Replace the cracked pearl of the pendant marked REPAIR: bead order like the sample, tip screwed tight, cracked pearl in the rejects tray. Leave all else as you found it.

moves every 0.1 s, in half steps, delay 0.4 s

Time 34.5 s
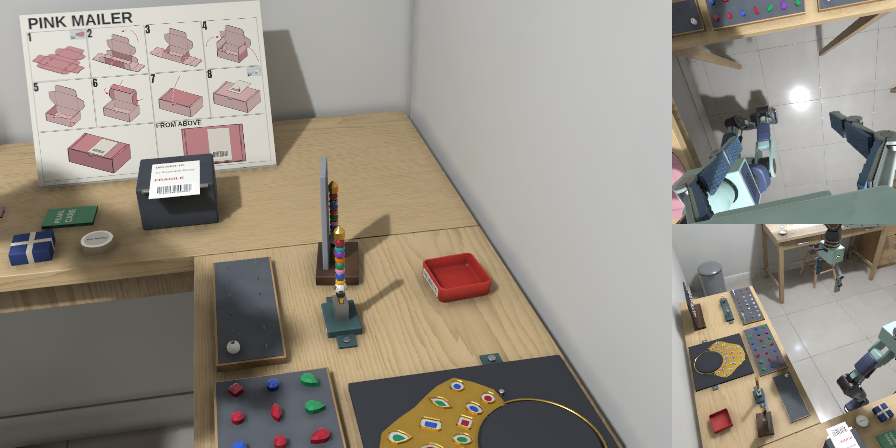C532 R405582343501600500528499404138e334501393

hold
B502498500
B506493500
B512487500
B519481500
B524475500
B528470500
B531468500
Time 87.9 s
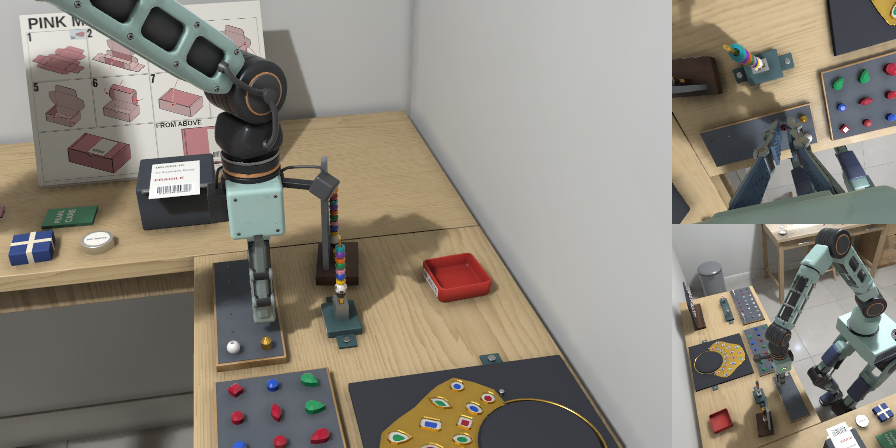C532 R475638424500600500517500401011e420517379

hold
hold
R500500500500500500511
hold
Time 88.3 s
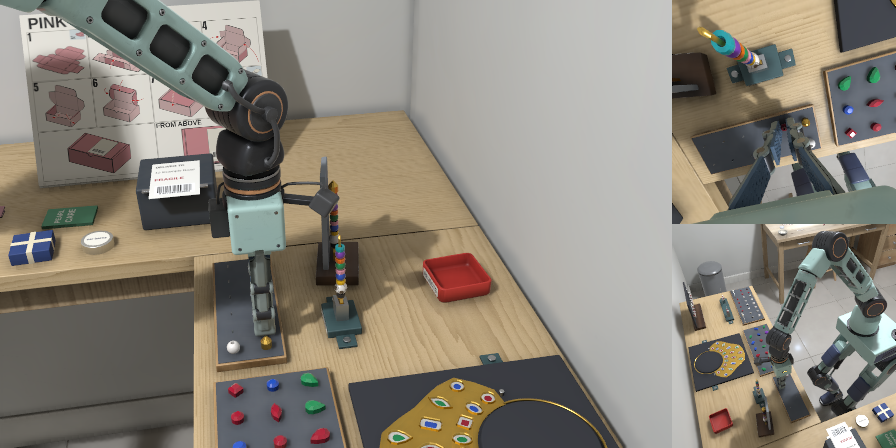C532 R475642424500600500517500401011e422518380

hold
hold
R500492500
R500476500
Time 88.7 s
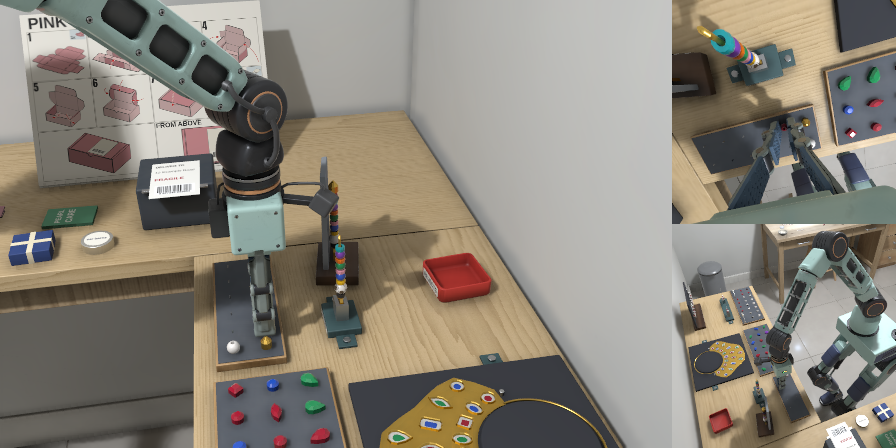C532 R475642424500600500517500401018e422518380

R506452501
R513426503
R524412507
R535404509e488492492
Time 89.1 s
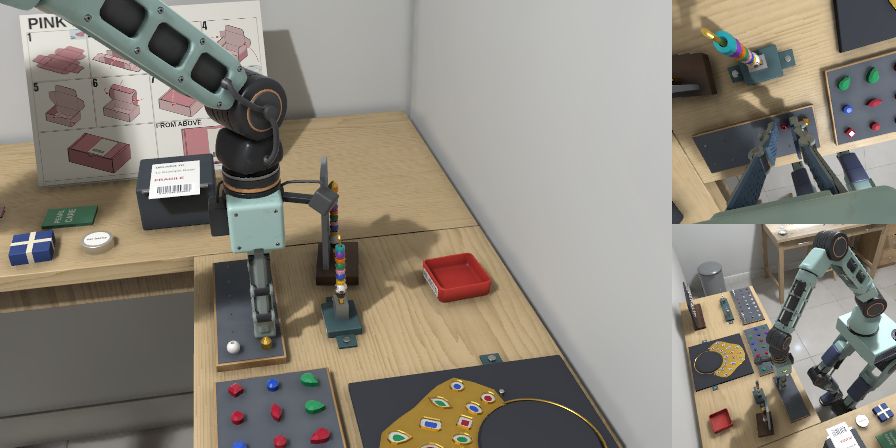C532 R475641424500600500517500401022e421518380

R546406513
R558410515
R567434519
R573468520
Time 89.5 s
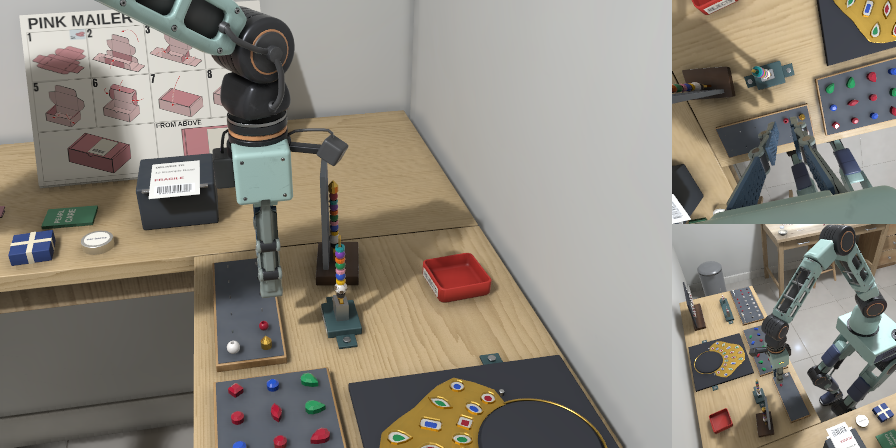C532 R479624425500600500517500401022e416514379

R562508516
R539542510
R517552505
R506542501
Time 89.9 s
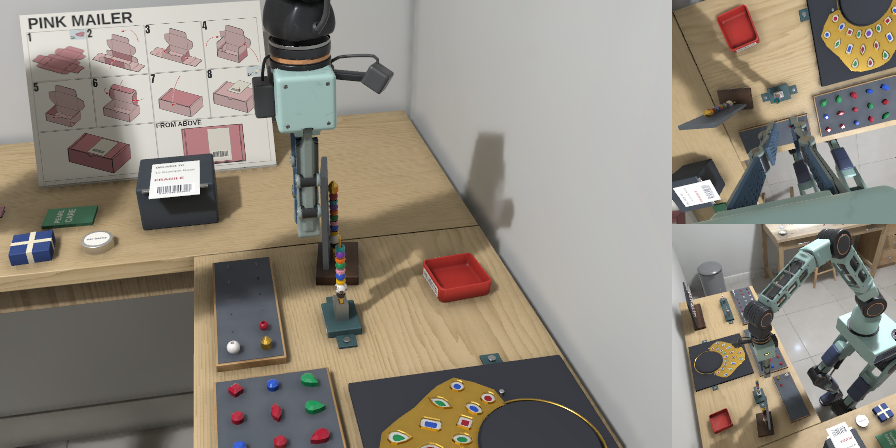C532 R491607429500600500517500401022e419516380

R500526500
R498512500
R500502500
hold
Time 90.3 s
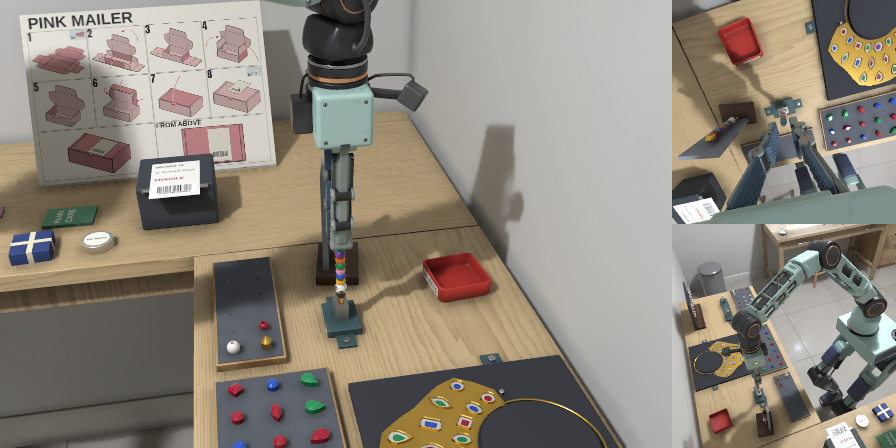C532 R499615430500600500517500401022e428524383

hold
R500500500500500500484
hold
hold
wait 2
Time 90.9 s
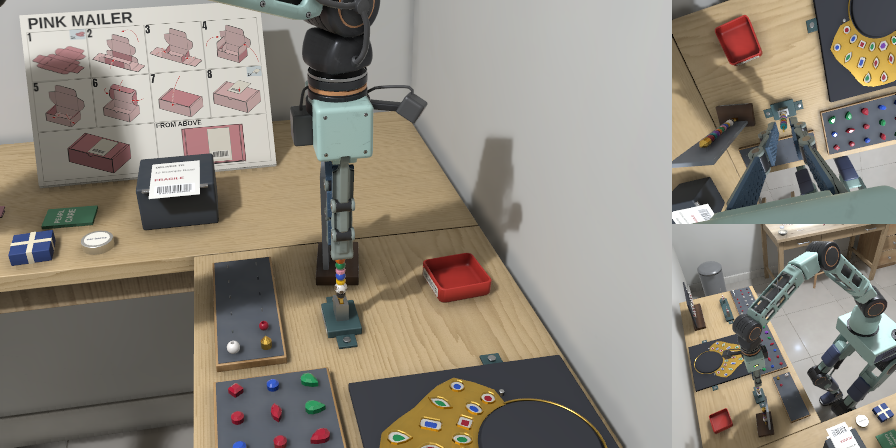C532 R499617430500600500517500401022e428524383

hold
R500492500
R500478500
R500466502
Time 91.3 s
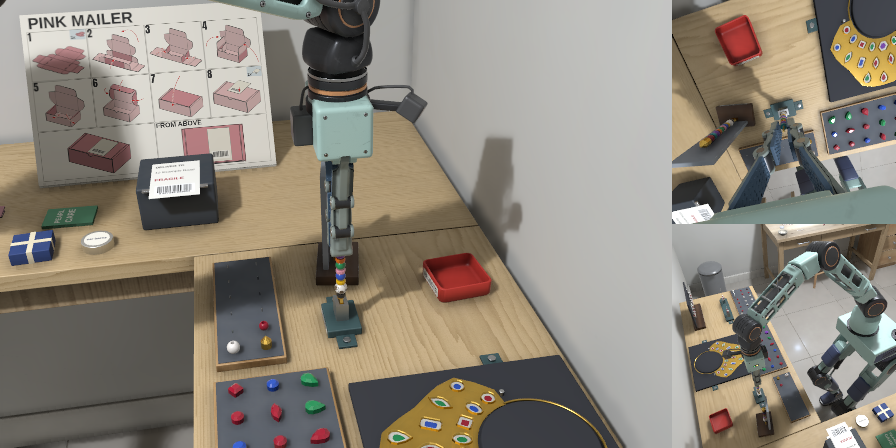C532 R499617430500600500517500401011e428524383

R500460502
R492458502
R478458500
R462470502e471474490
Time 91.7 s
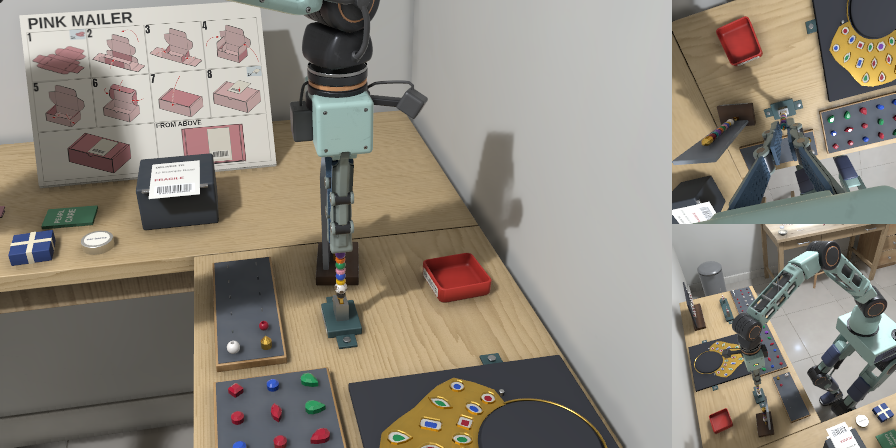C532 R499616430500600500517500401011e428524383

R446494505
R438526505
R436556505
R444576505
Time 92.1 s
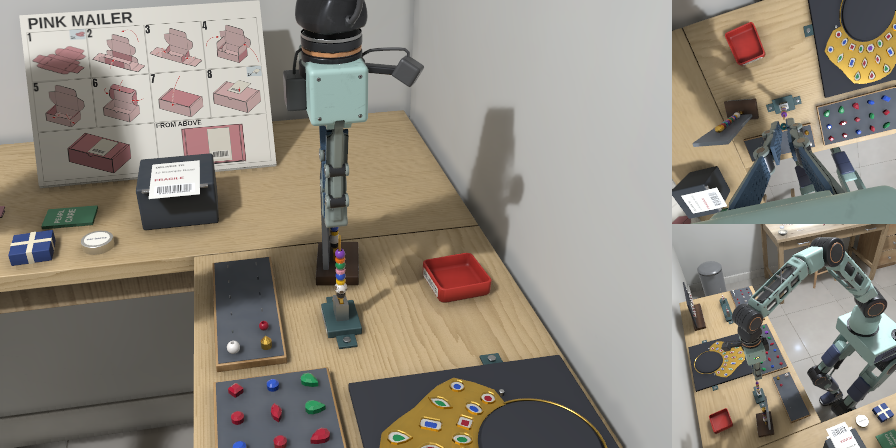C532 R497606431500600500517500401011e424520383

R450588504
R458586504
R466584503
R478570502
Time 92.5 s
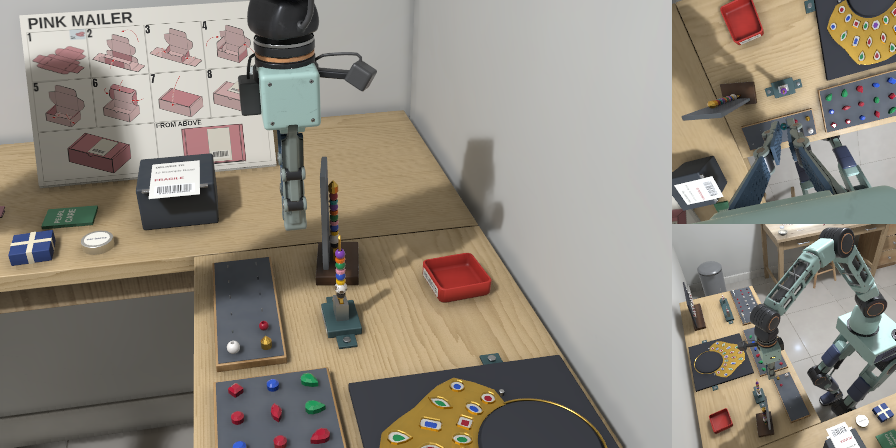C532 R484610432500600500517500401011e417515381

R490550500
R498528498e514510497
R500510500
R500502500
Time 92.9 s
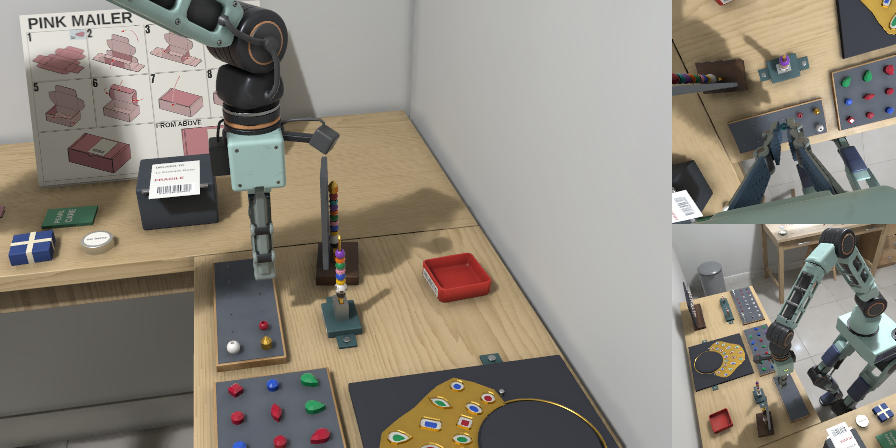C532 R475629433500600500517500401011e418515383

hold
hold
R500512500
R500526500
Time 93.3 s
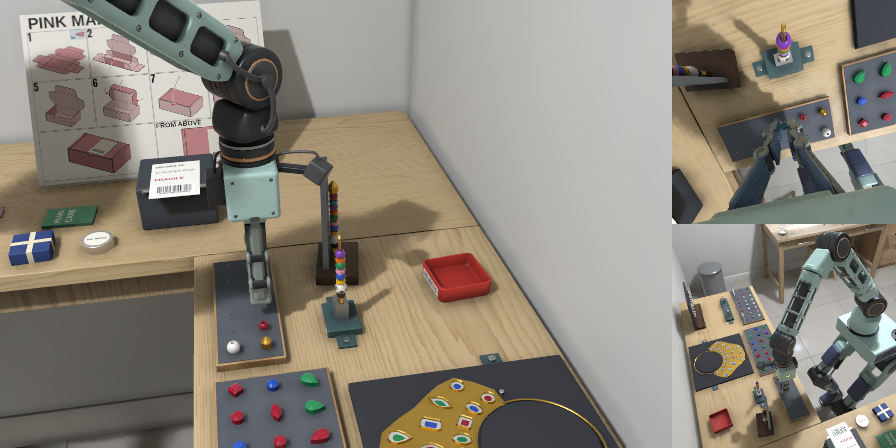C532 R473637433500600500517500401011e420517383

R500528500
R500522500
hold
R500504500
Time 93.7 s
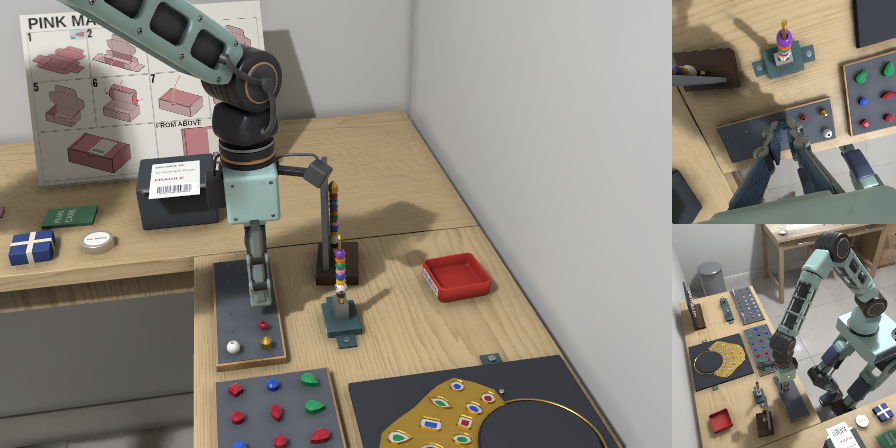C532 R473639433500600500517500401011e421518383

hold
hold
R500502500500500500511
hold
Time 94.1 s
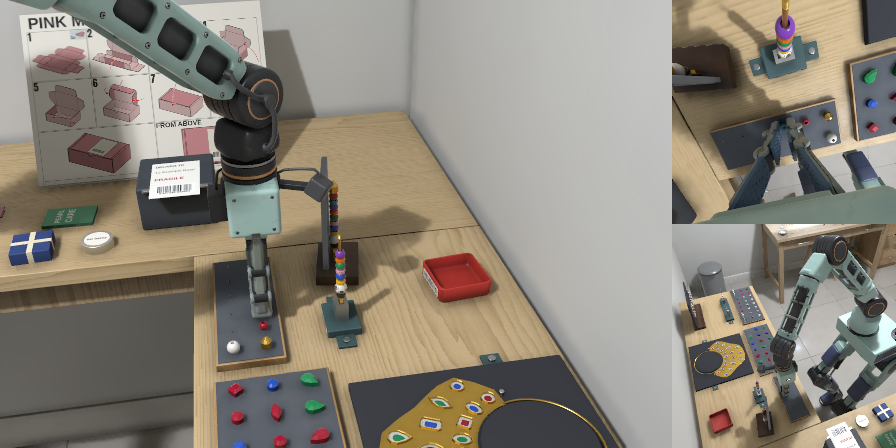C532 R473642433500600500517500401011e423519384

hold
hold
R500494500
R500480500
R504458501
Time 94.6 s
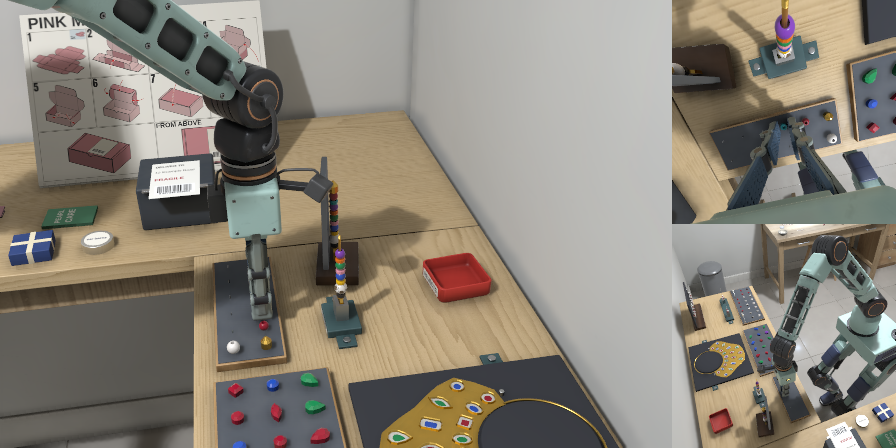C532 R473642433500600500517500401021e423520384

R510436500
R520420498
R532412498
R542412497
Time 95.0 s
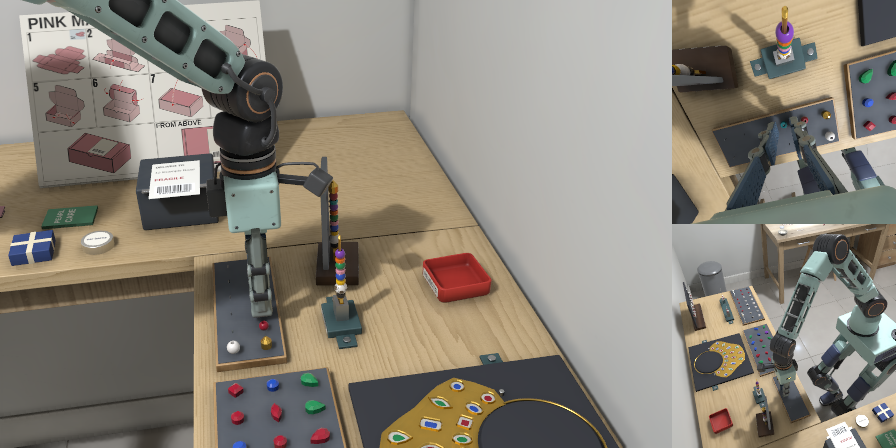C532 R473639433500600500517500401022e422519384

R548416496e504504491
R560424494
R572442491
R572472493
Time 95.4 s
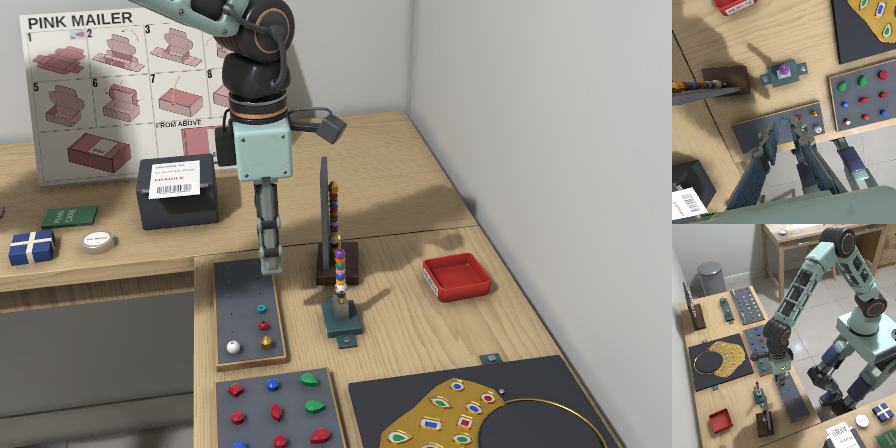C532 R479621433500600500517500401022e417515382

R560508496
R538538496
R518558498
R504556499
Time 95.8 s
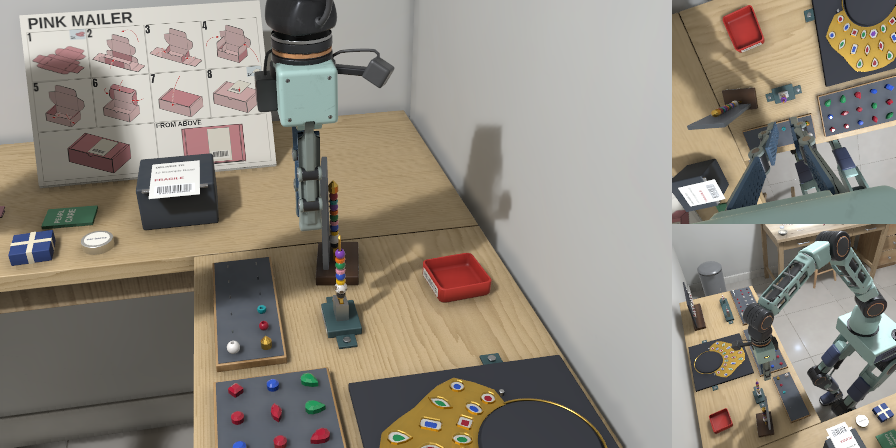C532 R492606431500600500517500401022e420517382

R500540500
R500522500
hold
hold
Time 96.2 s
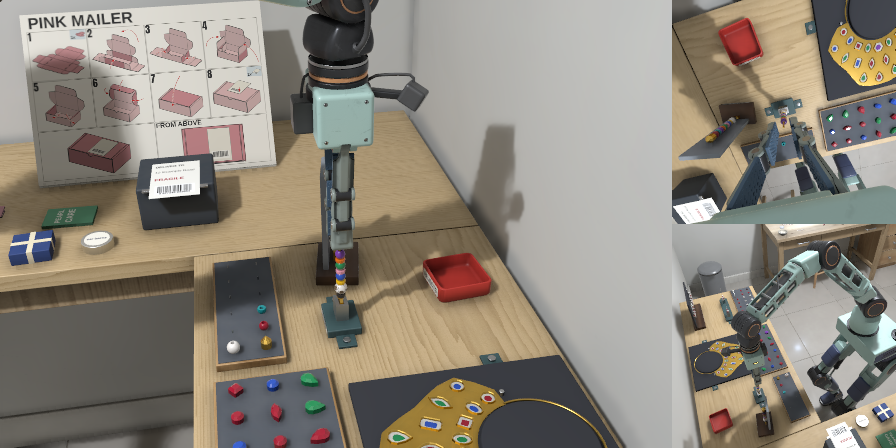C532 R499615431499600500517500401022e428524383

hold
hold
R500500500500500500484
hold
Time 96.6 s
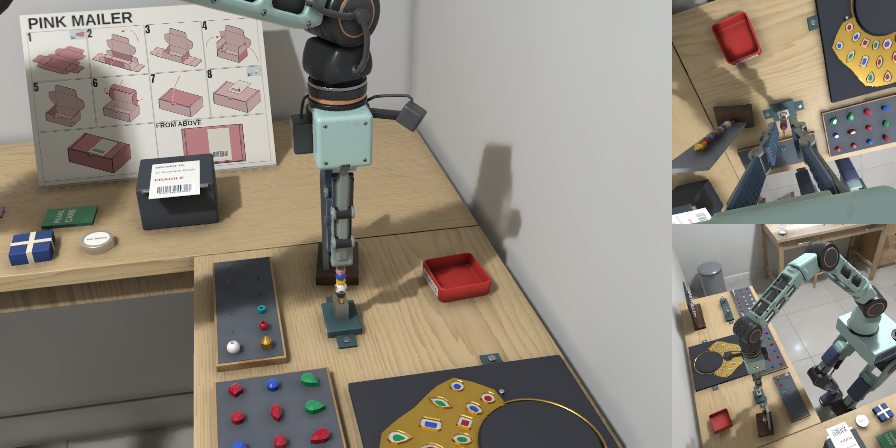C532 R499619430500600500517500401022e429525383

hold
hold
hold
hold
R500498500
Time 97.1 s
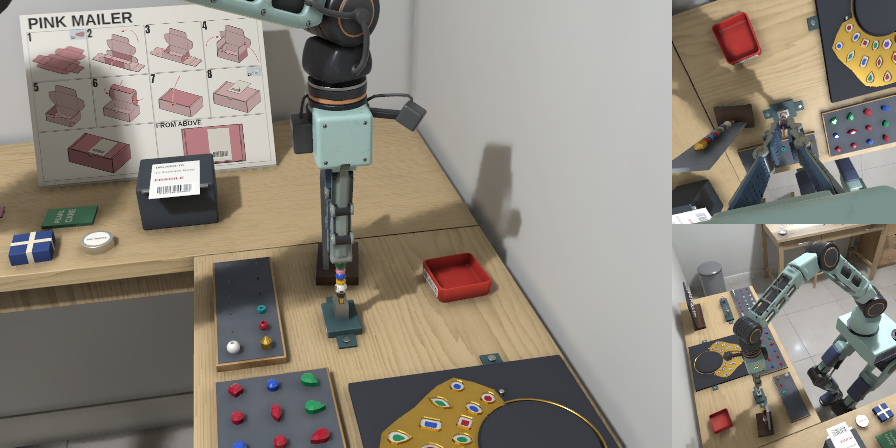C532 R499619430500600500517500401012e429525383

R500484500
R500466502
R500450502
R498444500
R485448505
